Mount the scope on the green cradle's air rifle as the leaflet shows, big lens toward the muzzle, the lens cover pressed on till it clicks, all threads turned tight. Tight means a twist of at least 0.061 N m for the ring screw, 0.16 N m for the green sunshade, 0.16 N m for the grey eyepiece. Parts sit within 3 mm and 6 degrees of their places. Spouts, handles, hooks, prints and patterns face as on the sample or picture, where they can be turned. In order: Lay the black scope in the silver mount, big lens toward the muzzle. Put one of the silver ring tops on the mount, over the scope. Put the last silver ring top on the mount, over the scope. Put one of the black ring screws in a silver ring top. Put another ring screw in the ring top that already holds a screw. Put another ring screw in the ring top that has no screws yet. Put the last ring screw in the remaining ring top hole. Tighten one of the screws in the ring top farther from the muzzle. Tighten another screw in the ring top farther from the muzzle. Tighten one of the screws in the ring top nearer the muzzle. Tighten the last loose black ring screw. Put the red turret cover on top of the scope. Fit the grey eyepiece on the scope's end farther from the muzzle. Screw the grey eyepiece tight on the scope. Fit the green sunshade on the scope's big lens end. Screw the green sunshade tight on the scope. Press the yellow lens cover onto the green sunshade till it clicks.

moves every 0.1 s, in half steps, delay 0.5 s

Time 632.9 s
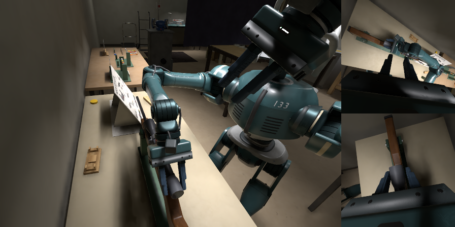C533 R513606313532583455408517466042e488568413 L530533316450586509454465582030e616529291

R500500502502500498460
R500500500494500515460
R498502498487502535500
R498502498482500552500
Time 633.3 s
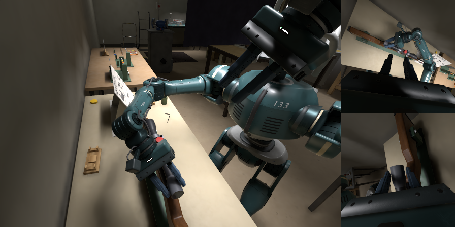C533 R514606314567567467426561472042e490577406 L530533316450586509454465582030e616529291

R496502499477500569500
R494500499471500580500
R494500499469498584500
R494500499470498586500
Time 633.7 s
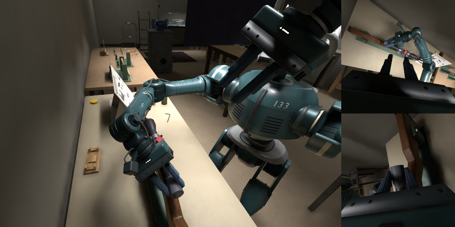C533 R514606314560572465420553471035e489575408 L530533316450586509454465582030e616529291

R494498499472498586500
R494498499471498584500
R496496499474498573500
R498494500478498562500
